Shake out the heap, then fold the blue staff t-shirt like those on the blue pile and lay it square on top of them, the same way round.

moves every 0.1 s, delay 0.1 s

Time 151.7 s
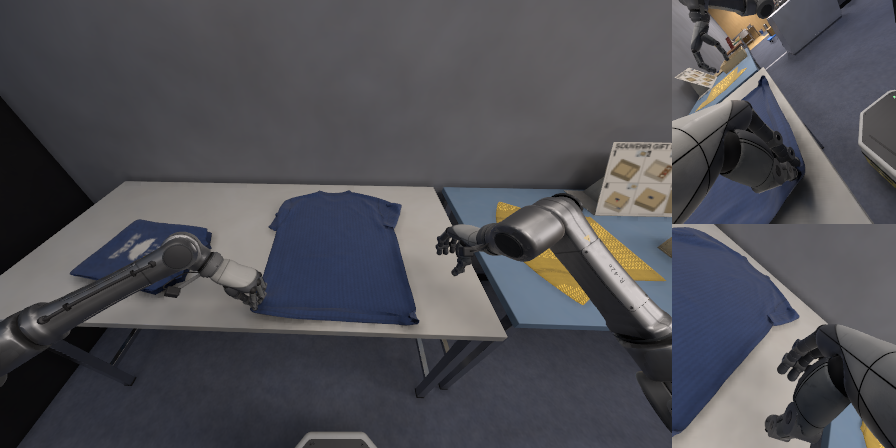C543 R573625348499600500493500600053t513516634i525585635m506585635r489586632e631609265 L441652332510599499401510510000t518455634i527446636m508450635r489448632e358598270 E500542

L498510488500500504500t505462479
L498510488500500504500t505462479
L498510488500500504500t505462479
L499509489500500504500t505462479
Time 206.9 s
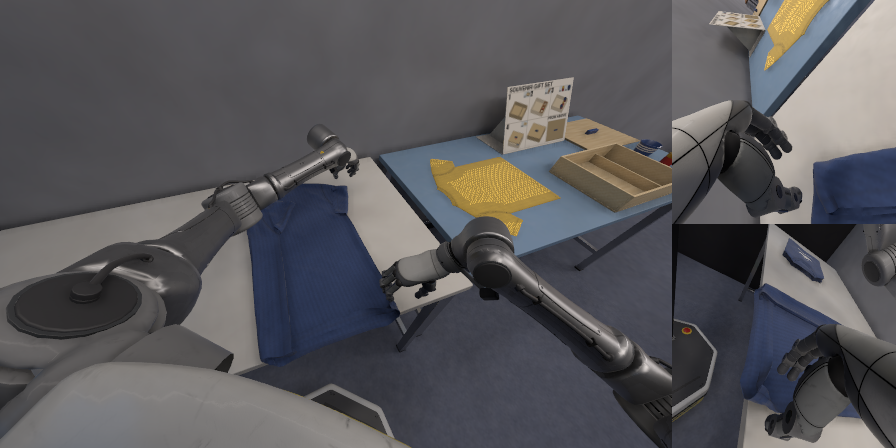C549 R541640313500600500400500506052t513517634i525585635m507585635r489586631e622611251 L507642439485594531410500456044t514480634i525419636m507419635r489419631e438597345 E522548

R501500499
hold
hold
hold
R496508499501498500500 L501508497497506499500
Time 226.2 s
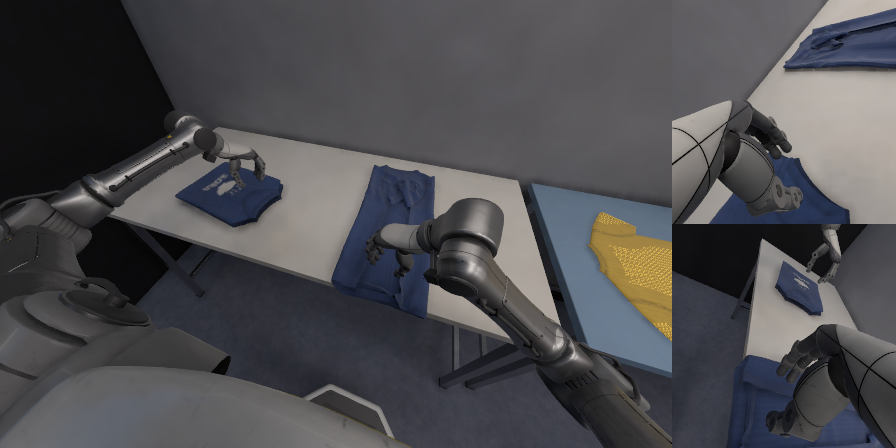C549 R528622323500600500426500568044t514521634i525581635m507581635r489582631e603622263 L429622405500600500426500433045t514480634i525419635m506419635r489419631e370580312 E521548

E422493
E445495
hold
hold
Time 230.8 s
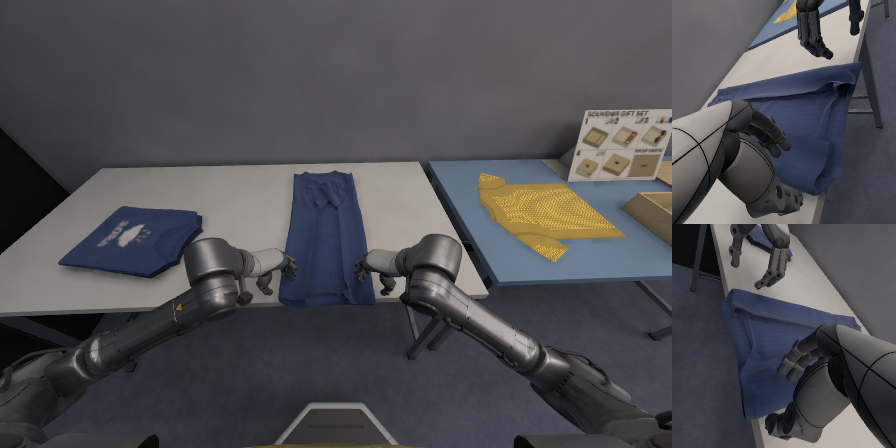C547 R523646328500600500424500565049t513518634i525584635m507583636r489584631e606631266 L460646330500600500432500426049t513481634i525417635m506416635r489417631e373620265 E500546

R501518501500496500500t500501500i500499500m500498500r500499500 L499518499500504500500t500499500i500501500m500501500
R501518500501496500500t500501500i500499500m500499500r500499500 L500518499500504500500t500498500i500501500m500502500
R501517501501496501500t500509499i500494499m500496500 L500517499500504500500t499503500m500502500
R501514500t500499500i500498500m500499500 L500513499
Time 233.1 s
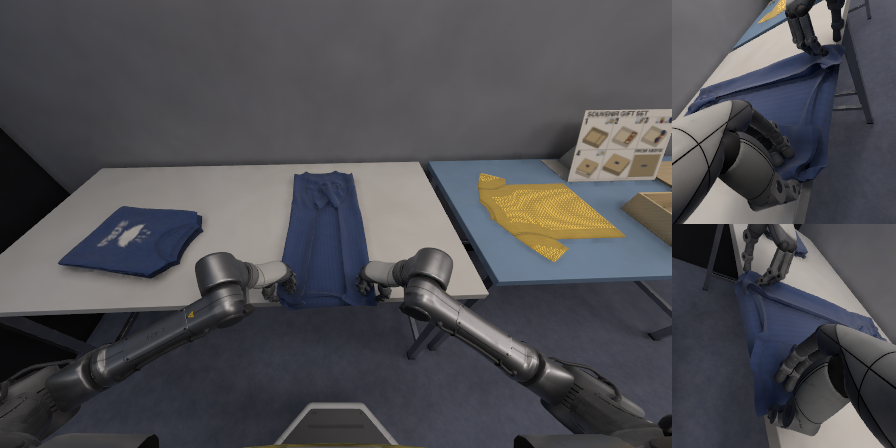C547 R523659329500600500420500560024t515529634i525570635m507567635r489567631e608632261 L460659330500600500427500432024t515471634i525431636m506432636r489432632e373622260 E500546

Rt501504500i500495500m500495500r500495500 Lt501496500i500507499m500506499r500506500
Ri500495500m500495500r500494500 Lt501495500i500508499m500506499r500506500
Rt501504501i500495500m500495500r500494500 L500501499t501494500i500508499m500505500r500506500
Ri500495500m500495500r500494500 Lm500505500r500506500
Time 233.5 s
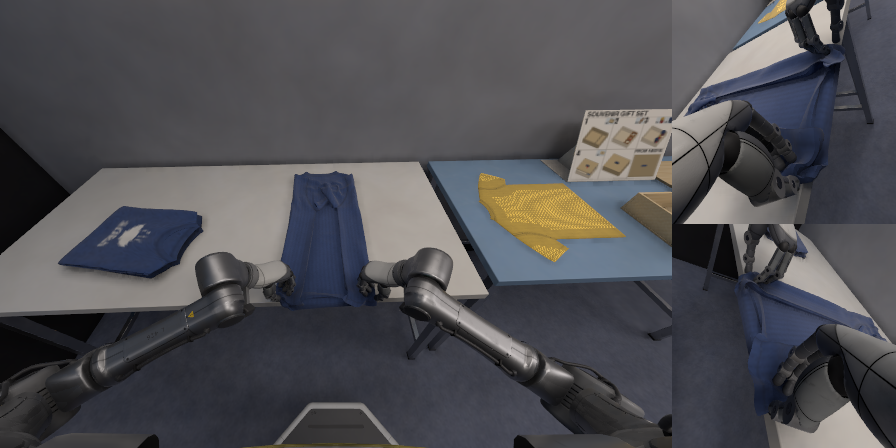C547 R523659329500600500420500560014t516533634i525565636m507561635r489561632e608632261 L460659330500600500427500432013t516467634i525437636m506438635r489440632e373622260 E500546

R500500499t501504500i500495500m500495500r500494500 Lt501495500i499507500m500505500r500506500
R500501500t501506500i500494500m500494500r500494500 Lt501494500i499506500m500505500r500505499
R500502500t501506500i500494500m500494500 Lt501493500i499507499m500506500
R500502499t501505500i500494500 Lt501493499i500506498m500506499
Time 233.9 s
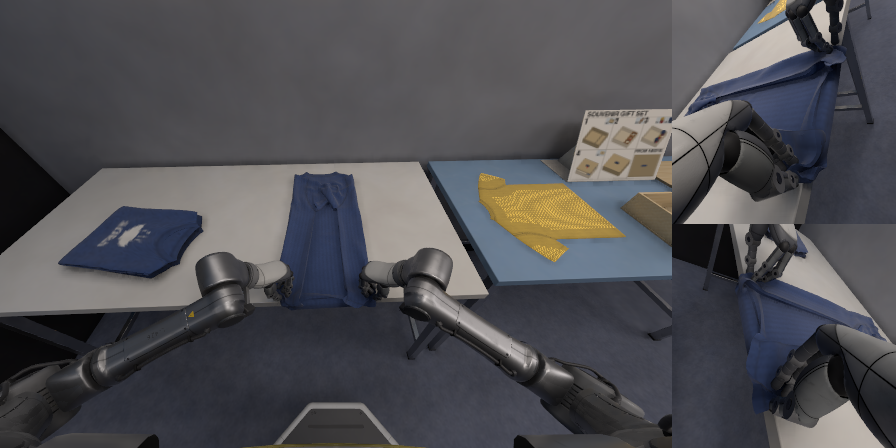C547 R523659329500600500420500560004t516537634i525559636m507555636r489554632e608632261 L460659330500600500427500432003t516462635i525443637m506443636r489447632e373622260 E500546

Rt501506500i500494499 Lt502491499r500501500
R500502499t501506500i500495499 Lt502481494i497510496m499506497
Rt501506500 Lt504466486i495517493m499510495
Rt501507499 Lt506454476i493523488m499514492
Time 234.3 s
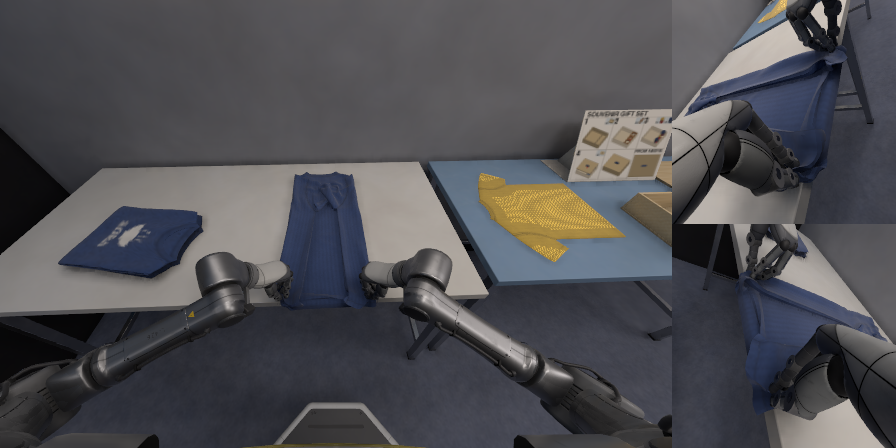C547 R523660329500600500420500560000t517542635i525553636m507552636r489551632e608633260 L460659330500600500427500432000t516462636i526447635m507446636r489448631e373622260 E500546

Rt501510497i499497499m499497499 Lt506455477i494524488
Rt503525490i496488495m499493496 L500500499t506456477
Rt505538480i494480490m499489493 Lt506457477
Rt505540478i494478489m499488493 Lt506457477m501509495
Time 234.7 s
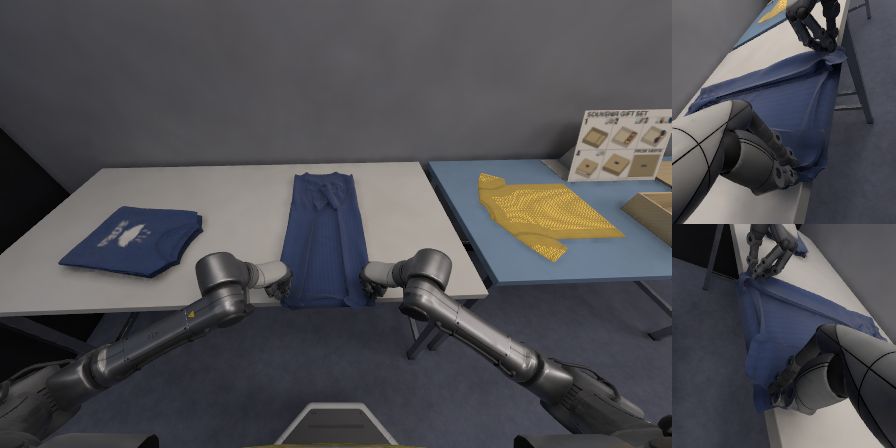C547 R523660329500600500420500559000t517545635i525553635m506551636r489551632e608633261 L460659330500600500427500432000t517460635i525446636m504450634r489449631e373622260 E500546

Rt505539478 Lt506457477
Rt505536479i493476488m501495497 L500501499t506457478
Rt505536480 Lt506457477
Rt505535480m500497498 Lt506457477
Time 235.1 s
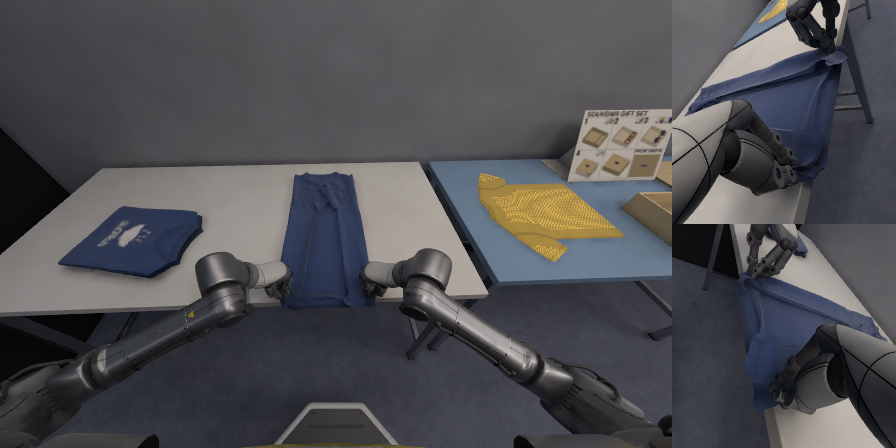C547 R523660329500600500420500559000t518549634i526555636m505543631r489551632e608633261 L459659330500600500427500432000t517459635i525446636m507449635r489449631e372622260 E500546

Rt504535480 Lt506457477
Rt504535480 Lt506457477
Rt504535480 L501500499t506457477
Rt504535480 Lt506457477
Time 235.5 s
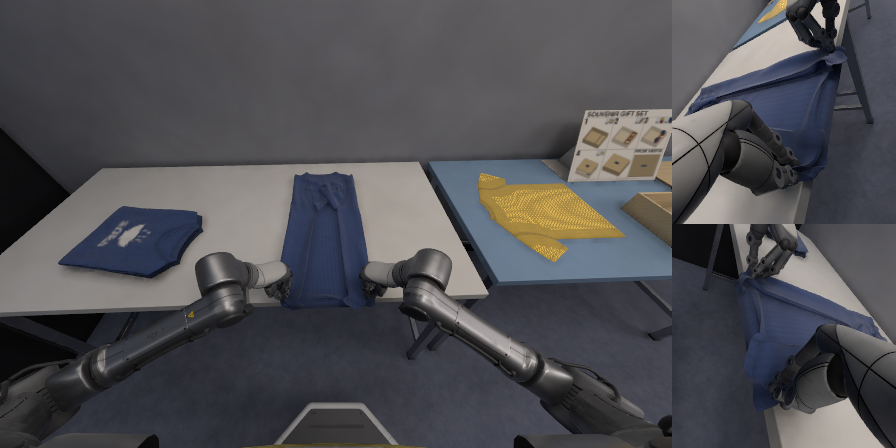C547 R523660329500600500420500560000t518550633i526555636m505542631r489551632e608633261 L460659330500600500427500432000t517459635i525446636m508449635r489449631e373622260 E500546

Rt504535480 Lt506457477
Rt504535480 Lt506457477
Rt504535480 Lt506457477
Rt504535480 Lt506457477
Rt504535480 Lt506457477
R500500499t504535480 L500500499t506457477
R500495500500501500500t504535480 L500495501500499500500t506457477
R500490502500503500500t504535480i492476488 L499491503501497500500t506457477
R500486504500504499500t504534480 L499488504501497500500t506457477
R500485504500504499500t504534480 L499487503500497500500t506457477
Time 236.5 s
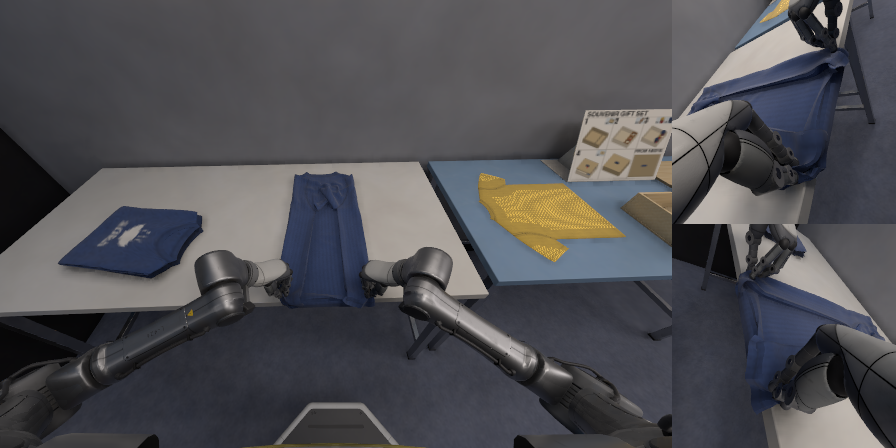C547 R523658330500600500421500561000t519550633i527555636m505542631r489551632e608633261 L459657331500600500428500430000t517459635i525446636m508449635r489449631e373622261 E500546

R501485504500503500500t504534480 L500487503500497500500t506457477
R501485505500503500500t504534480 L500487505500496500500t506457477
R500483510500506500500t504534480 L500484510500494500500t506457477
R499481515500508500500t499496501i498500499m501512504r500504500 L499481515500492500500t506457477
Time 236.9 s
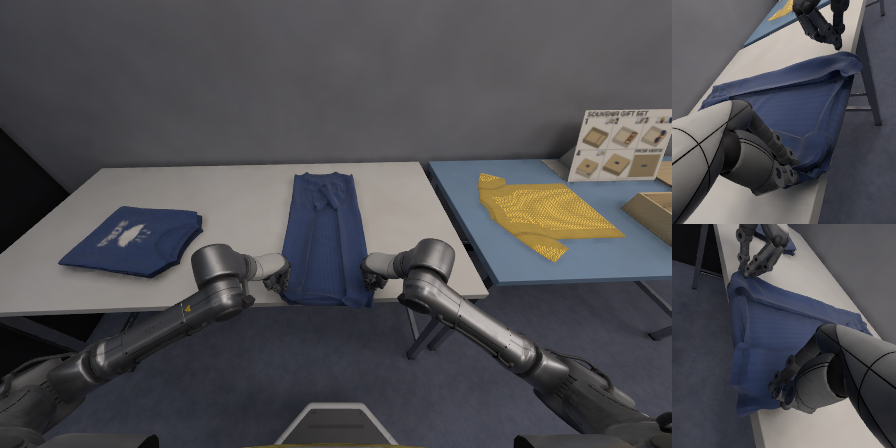C547 R523652332500600500424500565000t519550633i527555636m505542631r489551632e607632265 L459652333500600500432500427000t517459635i525446636m508449635r489449631e373621263 E500546

R499480518500509500500 L499480517500491500500t506457477
R498480518500510500500m501511504 L499479518500490500500t506457477
R499480517500510500500t502512495i497489496m500503502 L499479518500490500500t506457477
R499479517501509500500t503514493i497487495m500502501 L499479517501491500500t506457477
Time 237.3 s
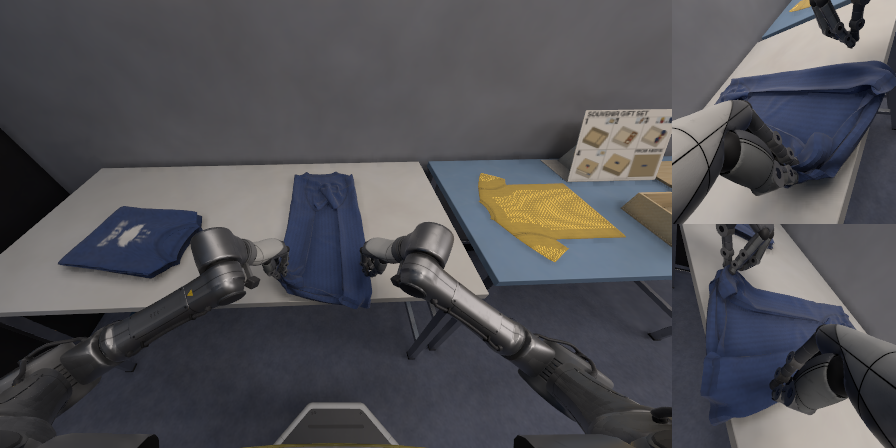C547 R523644339500600499433500574000t518549634i526558636m506548632r489555632e602631272 L459644340500600500442500419000t517459635i525446636m508449635r489449631e376621270 E500546

R499479518501509499500t502507497i498491497m500503502 L499479517501491501500t506457477
R499480518500510499500t500499500i499495499m500505503 L499479518500490501500t506457477
R499480517500510500500t500498500i499496499m500506503 L500480518500490500500t506457477
R499479517500509500500t500498500 L499480518500491500500t506457477
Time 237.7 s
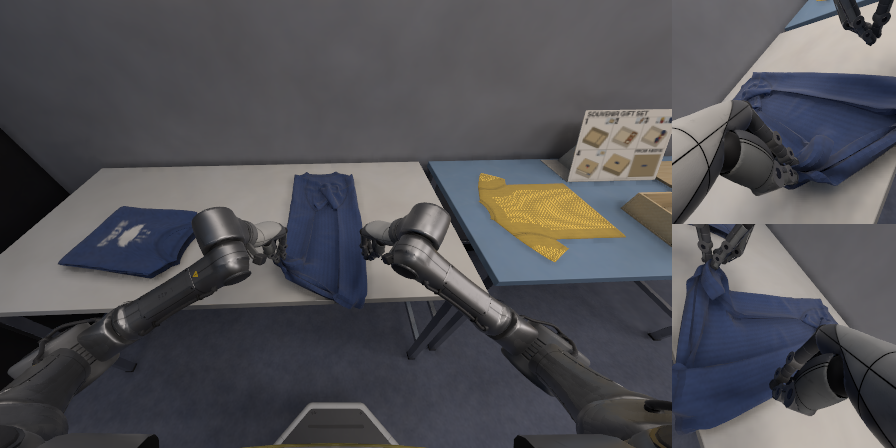C547 R523636347500600500444501583000t519550633i526558637m506548632r489555632e597629281 L458635348500600500454500411000t517459635i525446636m508449635r489449631e380620278 E500546

R499479517501509500500 L499479517500491500500t506457477
R499481516501509500500 L500480516501491500500t506457477
R500488510 L500487509t506457477
Ri500497499 L500495503500498501500t506457477
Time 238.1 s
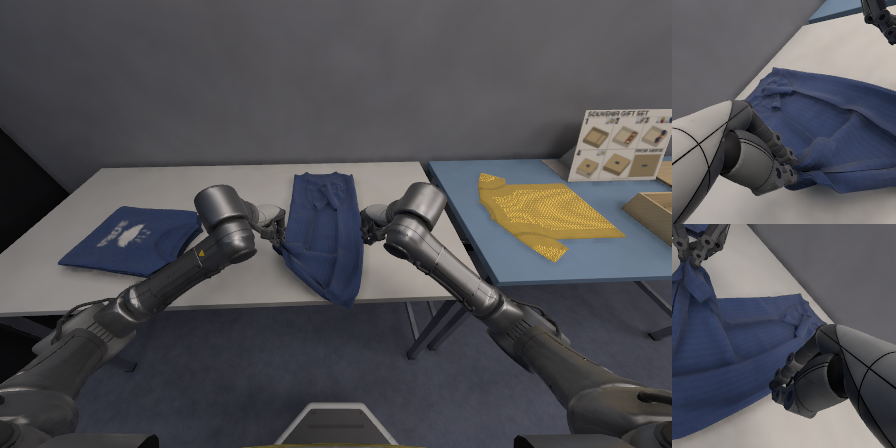C548 R522628354500600500456500590000t518548633i526558637m506549632r489555632e592626289 L458627355501600500466500406000t517459635i526446636m508449635r489449631e384617287 E500546

R500498499500500500500 Lt506457477
Lt506457477
Rt500499499 Lt506457477
L500499499t506457477
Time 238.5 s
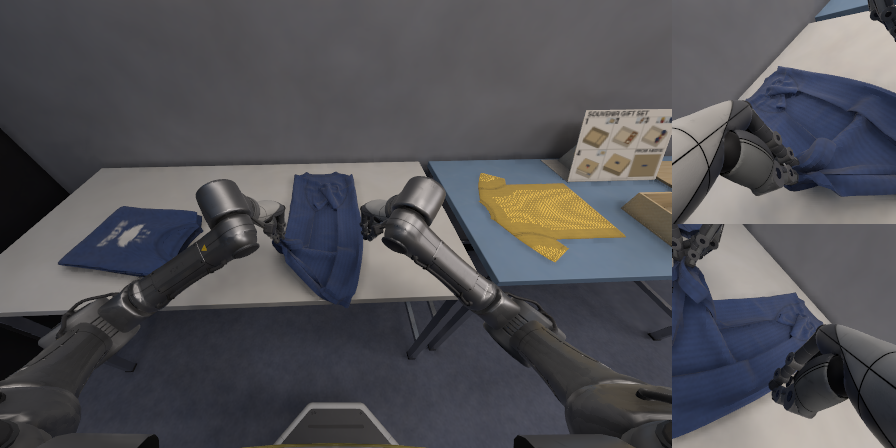C548 R522626355500600500457500590000t518548633i527557636m506550632r489555632e592625290 L458626356500600500468500405000t517459635i526446636m508449635r489449631e385617288 E500546

Ri499498499 Lt506457477
R500500498m499505503 Lt506457477
R498504493500496500500t499494501i500503500m500510503r500506500 Lt506457477
R496510487500490500500t497481502i502516502m500517503r500512500 Lt506457477
R495513483500487500500t495471501i502524502m500524501r500524501 Lt506457477
R495514482500486500500t496474500i500521500m500525500r500524500 Lt506457477
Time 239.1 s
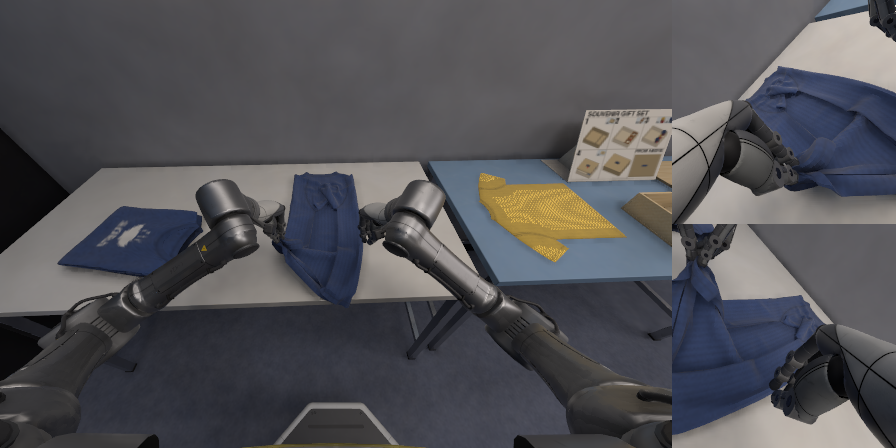C548 R521628354500600500453500588000t518544632i526558636m505557635r489558632e593626288 L458626356500600500468500405000t517459635i526446636m508449635r489449631e385617288 E500546

R494513482500486500500i498515498 Lt506457477
R494514482500487500500t499495500r500508499 Lt506457477
R494514482500487501500i498504499 Lt506457477
R494514482500486501500m501500500 Lt506457477
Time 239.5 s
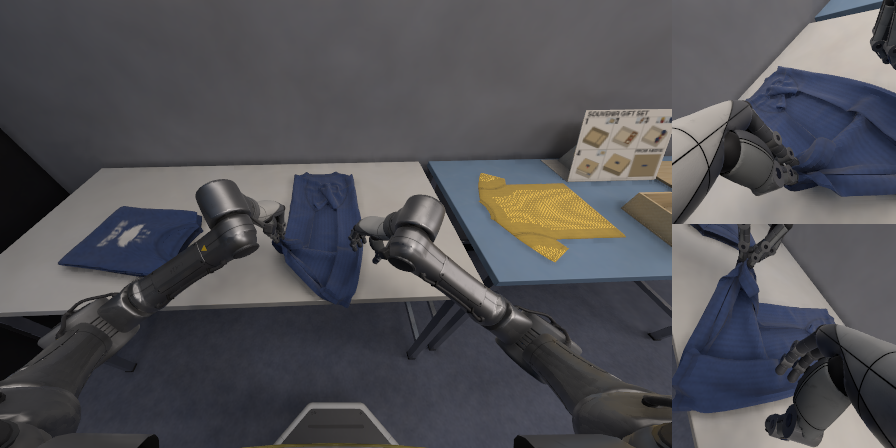C548 R519634346501600500435500576052t513516633i526584636m505584636r489584632e597628283 L458626356500600500468500405000t517459635i526446636m508449635r489449631e385617288 E500546

R493514484500487501500i499500500 Lt506457477
R493515486500488500500t500501500 Lt506457477
R493516487500488500500i500499500 Lt506457477
R492515488500487500500 Lt506457477
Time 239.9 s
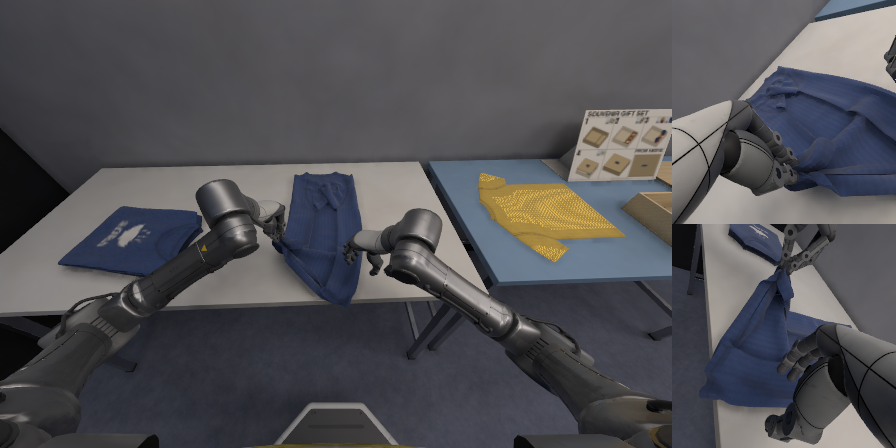C548 R515641340500600500422500562052t513516634i525585636m506584636r489585631e600629279 L458626356500600500468500405000t517459635i526446636m508449635r489449631e384617288 E500546

R492515488499487500500 Lt506457477
R492515488499488500500 Lt506457477
R492515488500488501500 Lt506457477
R492515488500488501500 Lt506457477
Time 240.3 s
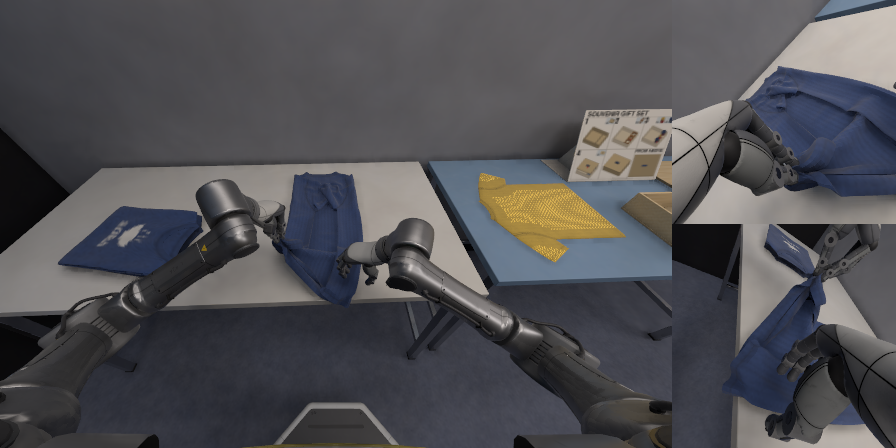C548 R512648335501600500411501546051t513517634i525584636m506584636r489585631e601629278 L458626356500600500468500405000t517459635i526446636m508449635r489449631e385617288 E500546

R495513491500492500500 Lt506457477
R498511496 Lt506457477
R500510499 Lt506457477
R500509499e497505494 Lt506457477
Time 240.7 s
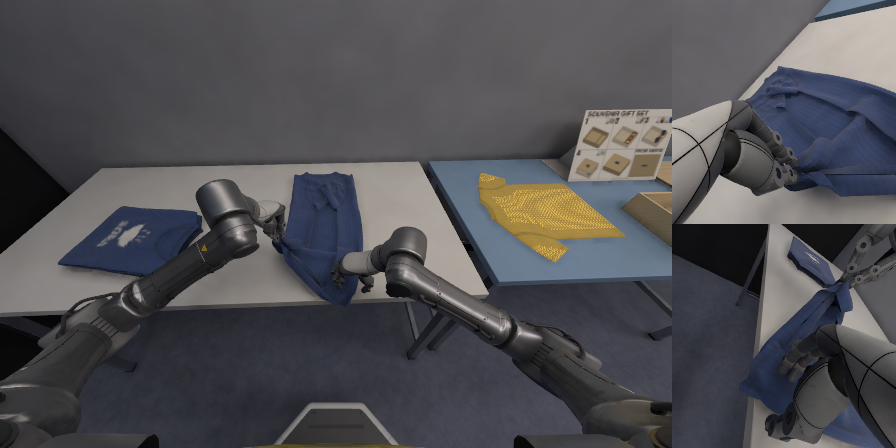C548 R510654332501600500407501536051t513517634i525584636m506584636r489585631e602629277 L458626356500600500468500405000t517459635i526446636m508449635r489449631e385617288 E500546

R499509498 Lt506457477
R499508499 Lt506458477
R500505499 Lt506458477
R500502499 Lt506457477
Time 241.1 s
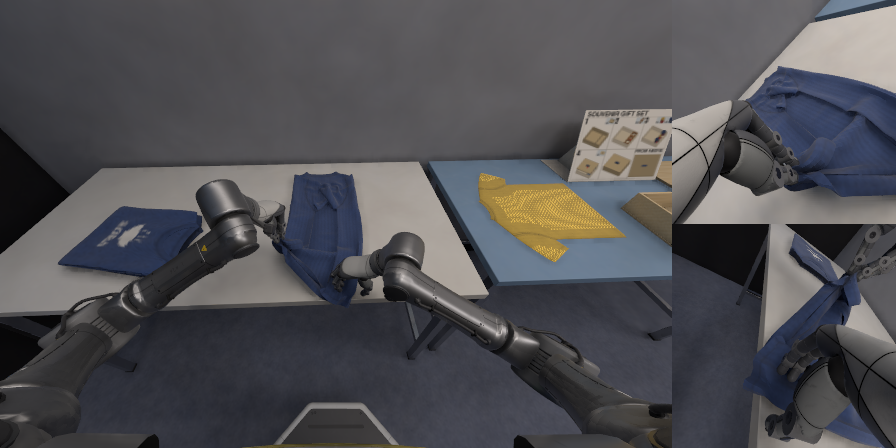C548 R509658332500600500407500536051t513517634i525584636m506584636r489585631e601631275 L458626356500600500468500405000t517459635i526446636m508449635r489449631e385617288 E500546

Lt506458478
Lt506458478
Lt506458477
Lt506458477
Rt500503501i500496500m500497500r500497500 Lt506458477
Rt501505501i500494500m500494500r500495500 Lt506458478
Rr500495500 Lt506458478
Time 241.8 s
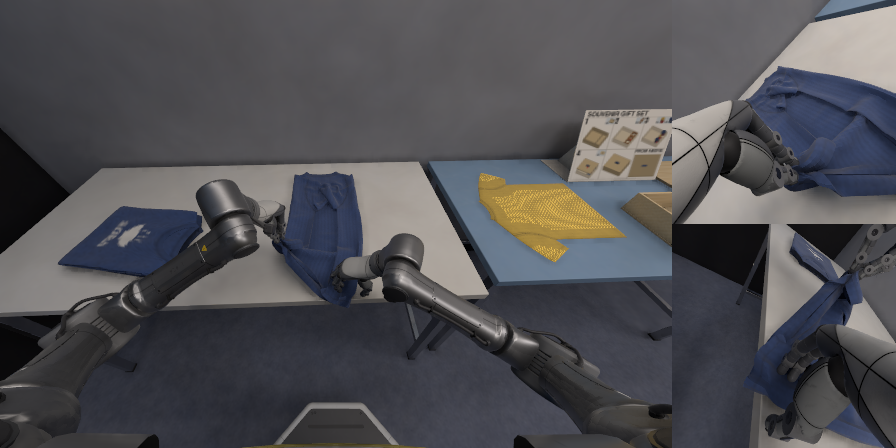C548 R509659332500600500407500536051t513517634i525584636m506584636r489585631e601631274 L458626356500600500468500405000t517459635i526446636m508449635r489449631e385617288 E500546

Rt501505500i500494500m500494500r500495500 Lt506458478
Rt501505500i500494500m500494500r500495500 Lt506458478
Rt501505500i500494500m500494500r500495500 Lt506458478
Rt501505500i500494500m500494500r500495500 Lt506458478
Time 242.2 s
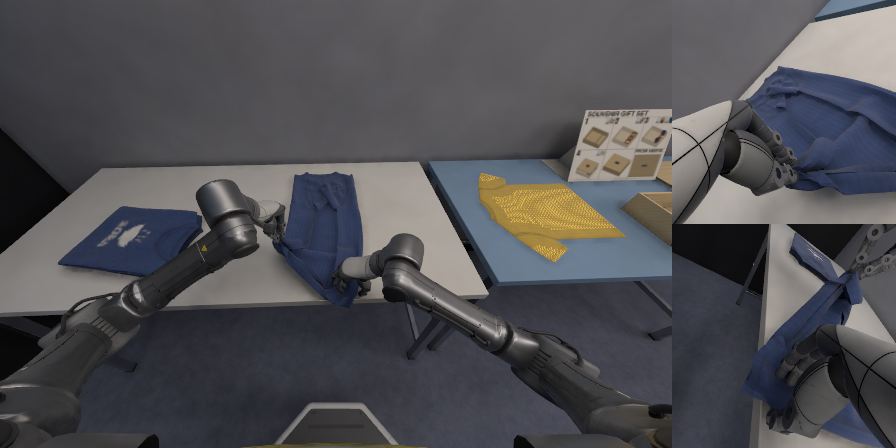C548 R509659332500600500407500536037t514523634i525576636m506576636r489578631e601631274 L458626356500600500468500405000t517459635i526446636m508449635r489449631e385617288 E500546

Rt501505500i500494500m500494500r500495500 Lt506458478
Rt501505500i500493500m500494500r500495500 Lt506458478
R500500499t501505500i500493500m500494500r500495500 Lt506458478
R500501499t501505500i500493500m500494500r500495500 Lt506458478
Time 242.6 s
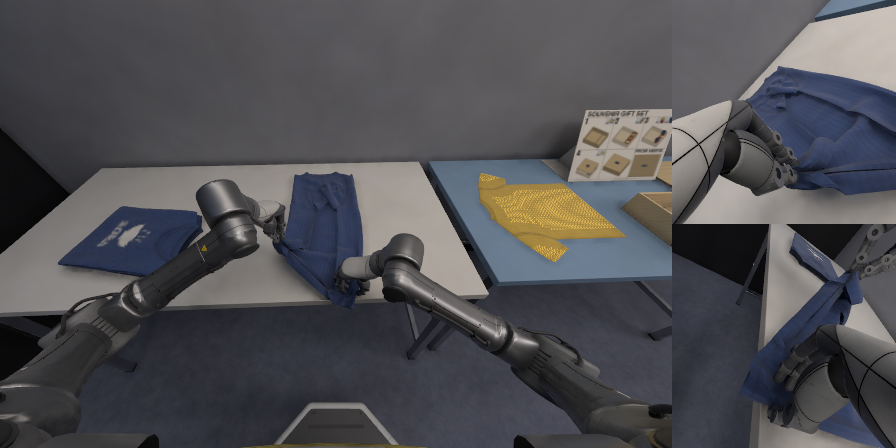C548 R509659332500600500407500536023t515529634i525569636m506569636r489571631e601631274 L458626356500600500468500405000t517459635i526446636m508449635r489449631e385617288 E500546

Rt501505500i500493500m500494500r500495500 Lt506458478
R501501499t501505500i500493499m500494499r500495500 Lt506458478
R501501499t501505500i500492499m500494499r500495500 Lt506458478
Rt501505500i500493500m500494500r500495500 Lt506458478
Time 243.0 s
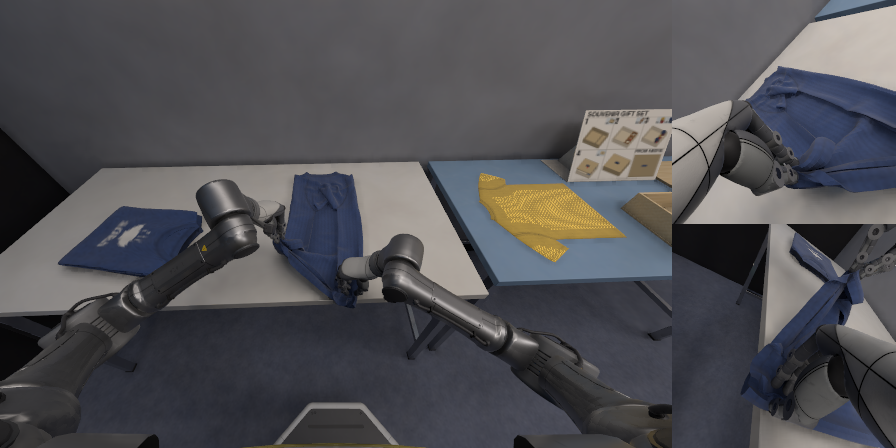C548 R509659332500600500407500536010t516535635i525561636m506562636r489565631e601631274 L458626356500600500468500405000t517459635i526446636m508449635r489449631e385617288 E500546

R500501499t501505500i500494500m500495500r500495500 Lt506458478
Rt501506500i500494499m500494500r500494500 Lt506458478
Rt501506500m500493499r500494500 Lt506458478
R501501499t501507499r500494500 Lt506458478
